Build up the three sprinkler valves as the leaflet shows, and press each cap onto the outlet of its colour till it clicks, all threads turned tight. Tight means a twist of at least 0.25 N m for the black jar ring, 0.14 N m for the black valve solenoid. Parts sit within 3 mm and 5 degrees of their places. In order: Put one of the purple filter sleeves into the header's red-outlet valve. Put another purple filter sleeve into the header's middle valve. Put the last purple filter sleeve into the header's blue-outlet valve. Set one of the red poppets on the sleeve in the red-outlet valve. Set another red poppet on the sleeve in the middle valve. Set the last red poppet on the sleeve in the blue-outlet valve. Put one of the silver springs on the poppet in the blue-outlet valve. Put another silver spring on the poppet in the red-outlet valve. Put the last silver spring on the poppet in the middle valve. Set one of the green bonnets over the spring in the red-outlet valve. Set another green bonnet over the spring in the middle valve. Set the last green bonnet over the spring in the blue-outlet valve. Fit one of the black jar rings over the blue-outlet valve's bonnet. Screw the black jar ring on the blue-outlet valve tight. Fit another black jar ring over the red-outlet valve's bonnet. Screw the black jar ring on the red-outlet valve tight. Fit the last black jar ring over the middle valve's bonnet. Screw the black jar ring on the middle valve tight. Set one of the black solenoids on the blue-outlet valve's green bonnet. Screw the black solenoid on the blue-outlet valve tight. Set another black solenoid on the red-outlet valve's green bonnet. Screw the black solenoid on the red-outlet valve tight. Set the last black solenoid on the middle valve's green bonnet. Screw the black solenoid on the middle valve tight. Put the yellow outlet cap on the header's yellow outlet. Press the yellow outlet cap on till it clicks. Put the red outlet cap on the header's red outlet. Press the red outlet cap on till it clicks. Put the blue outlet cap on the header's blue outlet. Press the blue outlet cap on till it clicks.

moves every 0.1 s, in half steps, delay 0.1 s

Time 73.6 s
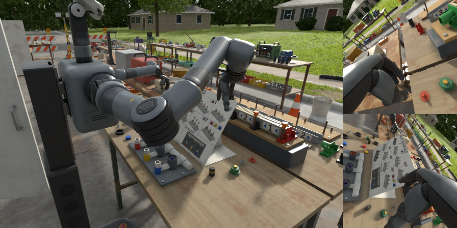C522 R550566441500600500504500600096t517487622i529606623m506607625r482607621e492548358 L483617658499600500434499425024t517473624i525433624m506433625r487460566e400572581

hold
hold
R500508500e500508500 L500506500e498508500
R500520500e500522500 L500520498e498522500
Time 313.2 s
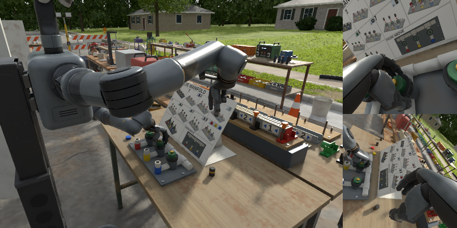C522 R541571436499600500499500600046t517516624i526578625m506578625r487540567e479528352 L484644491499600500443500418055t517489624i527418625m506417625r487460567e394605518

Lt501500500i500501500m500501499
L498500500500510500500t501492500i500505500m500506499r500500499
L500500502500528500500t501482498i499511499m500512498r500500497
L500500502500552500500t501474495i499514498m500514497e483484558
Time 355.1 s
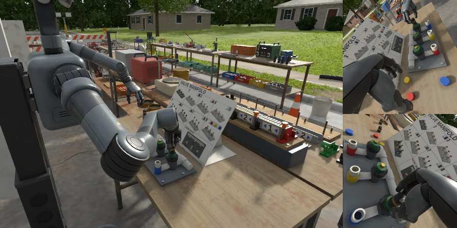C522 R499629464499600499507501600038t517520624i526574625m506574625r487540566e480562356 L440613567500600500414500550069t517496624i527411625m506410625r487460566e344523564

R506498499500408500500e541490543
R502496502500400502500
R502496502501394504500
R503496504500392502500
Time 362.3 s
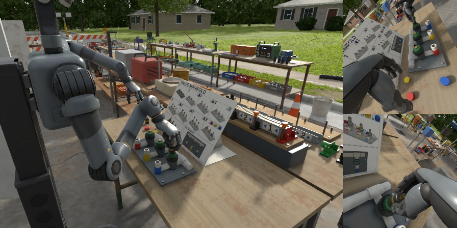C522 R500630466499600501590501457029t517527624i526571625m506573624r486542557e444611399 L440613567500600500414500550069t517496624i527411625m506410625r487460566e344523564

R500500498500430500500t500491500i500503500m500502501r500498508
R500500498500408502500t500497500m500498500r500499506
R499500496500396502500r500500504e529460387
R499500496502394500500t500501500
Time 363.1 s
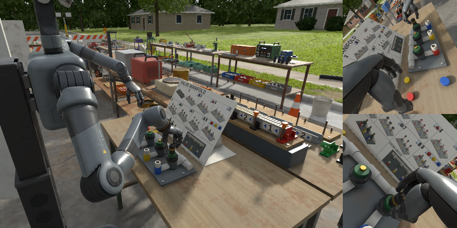C522 R499630465499600499560501580038t517519624i526574625m506574624r487540567e457592361 L440613567500600500414500550069t517496624i527411625m506410625r487460566e344523564

R502498500502468500500
hold
hold
R500500500500500500500t500503500i500497500m500498500
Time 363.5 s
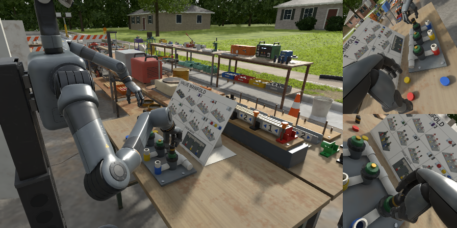C522 R499630465499600500548500588038t517519624i526574625m506574624r487540567e460589359 L440613567500600500414500550069t517496624i527411625m506410625r487460566e344523564

R500500500500498500500t500505500i500495500m500496500
Ri500495500m500496500
Rt500504500i500495500m500496500
R500500500500502500500t500504500i500495500m500496500
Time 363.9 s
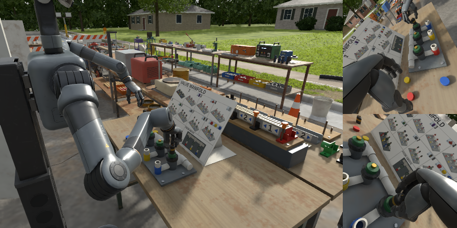C522 R499630465499600500547500588029t517524624i525569625m506570624r487540567e460588359 L440613567500600500414500550069t517496624i527411625m506410625r487460566e344523564

Rt500504500i500495500m500496500
Rt500504500i500499500m500496500
R500500498500502500500t500504500m500501500
R500500498t500501500
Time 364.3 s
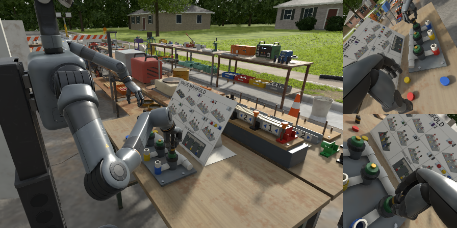C522 R499630466499600500548500588023t517527624i525566625m506567625r487540567e460589359 L440613567500600500414500550069t517496624i527411625m506410625r487460566e344523564

R500500500498502500500t501510497i499492498m500494498r500500499
Rt502521493i499486496m500487496r500500497
R500500500500502500500t502522492i499485495m500487495
Rt502520493i499488496m500489496r500500497
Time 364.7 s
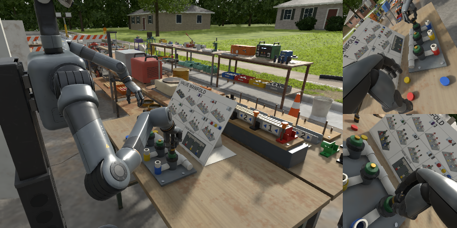C522 R499630466499600499550501587019t517530623i525565624m506566624r487540564e460589359 L440613567500600500414500550069t517496624i527411625m506410625r487460566e344523564

Ri499488496r500500497
Rr500500497
Rr500500497
R500500498500506500500t503523492i499486496m500488496r500500497
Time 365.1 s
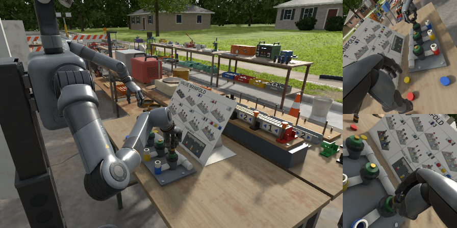C522 R499630466499600500550501587019t517530623i525564624m506566624r487541561e460589359 L440613567500600500414500550069t517496624i527411625m506410625r487460566e344523564

R500500500500518500500
R500500500500532500500t503520493i499488496m500489496r500501497
R500500500500544500500t503522492i499488496
R500500500500550500500e473536532
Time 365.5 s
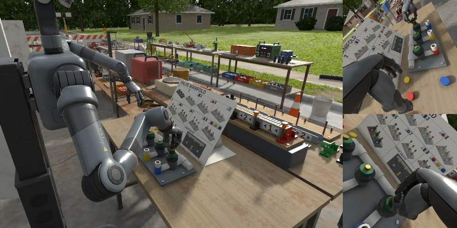C522 R499630466499600500568501574019t517530623i525564624m506566624r487541557e455595363 L440613567500600500414500550069t517496624i527411625m506410625r487460566e344523564

R500500500500554500500t503524492i499487496m500488495r500501499
R500500500500548500500t503523492
R500500500498536500500
R500500500498522500500
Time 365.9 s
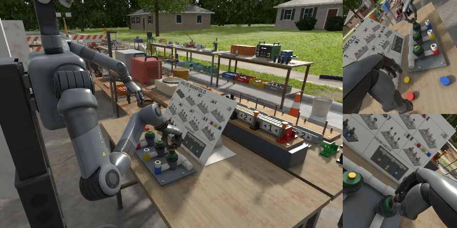C522 R499630466499600500589501546019t517530623i525564625m506566624r486542557e450602371 L440613567500600500414500550069t517496624i527411625m506410625r487460566e344523564

Rt503525491i499486496m500487495r500501500
R500500498500502500500
hold
Rt503526490i499485495
R500500498500514500500t504529488i499483494m500485494
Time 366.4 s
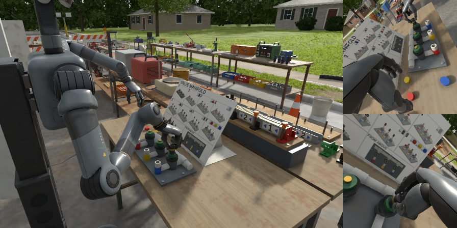C522 R500630466499600500591501542019t517530623i525564625m506566624r486543557e450603372 L440613567500600500414500550069t517496624i527411625m506410625r487460566e344523564

R500500500500540500500
R500500500500558500500
R500498500500562500500e486526564
R500498500500548500500
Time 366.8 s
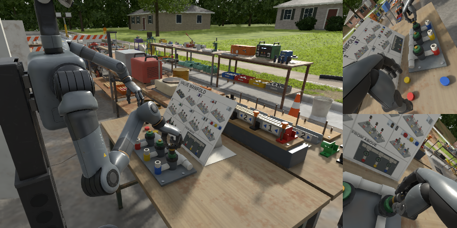C522 R500630466499600501599501511018t517530623i525564625m506566624r486543557e447608383 L440613567500600500414500550069t517496624i527411625m506410625r487460566e344523564

R500498500500522500500
hold
hold
hold
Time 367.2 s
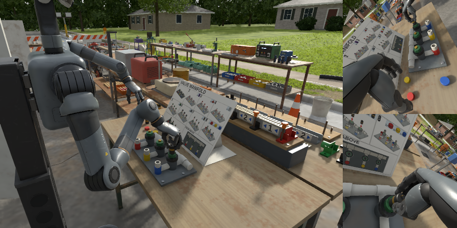C522 R500630466499600501600501495018t517530623i525564625m506566624r486543557e446609386 L440613567500600500414500550069t517496624i527411625m506410625r487460566e344523564

R500498500500526500500
R500498500500554500500
R500498500498564500500
R500498500498558500500
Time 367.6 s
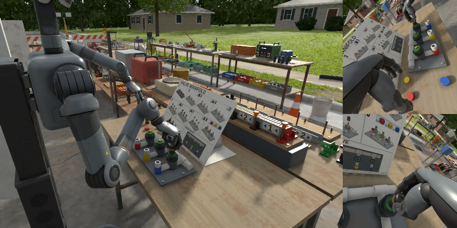C522 R500630466499600501595501469018t517530623i525564625m506566624r486543557e444612397 L440613567500600500414500550069t517496624i527411625m506410625r487460566e344523564

R498498500500534500500
R498496498500512500500
hold
hold
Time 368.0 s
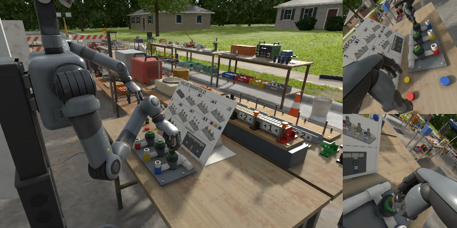C522 R501630466499600500586501449018t517530623i525564625m506566624r486543557e442612403 L440613567500600500414500550069t517496624i527411625m506410625r487460566e344523564

Rt503522492i499487496m500488495
Rt501508498i500496499m500496499
R498498498500496500500t500499500i500501500m500501500
Rt500499500i500501500m500501500
Rt500498500i500501500m500502500
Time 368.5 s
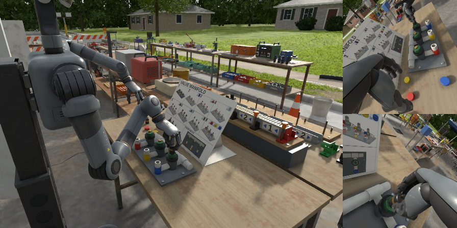C522 R500630466500600500586500450022t517528623i525566625m506567625r486543557e443612402 L440613567500600500414500550069t517496624i527411625m506410625r487460566e344523564

R498498500500494500500t500498500i500502500m500502500
R500498500500478500500t500494500i501505500m500505500r500499501e511496471
R500500498500458500500t500492500i501508499m500508499r500499505
R500500498500430500500i501506499
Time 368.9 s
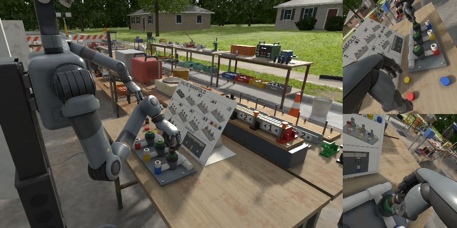C522 R500629467500600500592500460029t517525623i526570625m506571625r486543557e444611396 L440613567500600500414500550069t517496624i527411625m506410625r487460566e344523564

R500500498500406502500i500503500m500502500r500499505
R497500496500398502500m500498500r500499505e529460385
R497500496502396502500i500499500
R499498496502396502500r500499504
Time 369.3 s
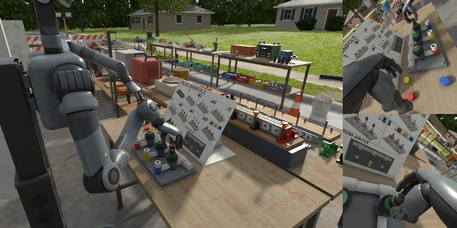C522 R500630466499600499596501529038t517520623i526575625m506575624r487541564e450603373 L440613567500600500414500550069t517496624i527411625m506410625r487460566e344523564

R500498498502400502500r500499502
R500498498502418500500
R502496498502440500500
R502496500502468502500
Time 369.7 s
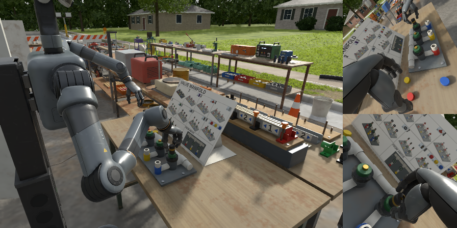C522 R499630465499600499557501582038t517520623i526574624m506574624r487540567e459590360 L440613567500600500414500550069t517496624i527411625m506410625r487460566e344523564

hold
hold
hold
R500500500500500500500t500502500i500498500m500498500
